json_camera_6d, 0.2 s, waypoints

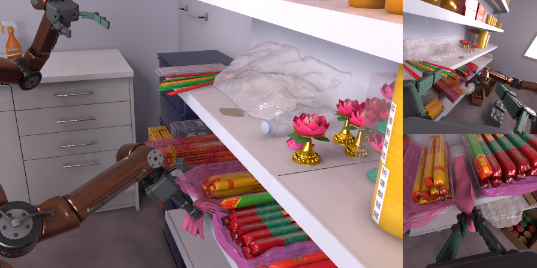R -21 231 1271, 60 63 49, 32 37 -87, 12. L -362 -339 1390, 73 52 -45, -66 35 -67, 138. Camera 1491, 1 -92 -39
{"right": {"position": [-0.021, 0.231, 1.271], "rotation": [0.732, -0.681, -0.021, 0.318, 0.370, -0.873], "gripper": 0.012}, "left": {"position": [-0.362, -0.339, 1.390], "rotation": [0.189, -0.780, -0.597, -0.660, 0.349, -0.665], "gripper": 0.138}}

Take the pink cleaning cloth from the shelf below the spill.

{"right": {"position": [-0.059, 0.142, 1.223], "rotation": [0.732, -0.681, -0.021, 0.322, 0.373, -0.870], "gripper": 0.007}, "left": {"position": [-0.363, -0.339, 1.389], "rotation": [0.189, -0.780, -0.597, -0.660, 0.349, -0.665], "gripper": 0.138}}
